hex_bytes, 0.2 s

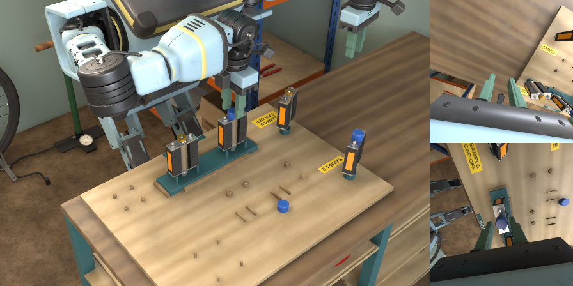R 41 766 1056, -1 100 0, 62 1 -78, 35. L 348 703 1220, 0 100 0, -66 0 -75, 29. Base. Camera 1762, 0 64 77, 100 0 0

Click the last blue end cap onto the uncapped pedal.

7EB8A6761803803900A75800800800800800800BD9800800800
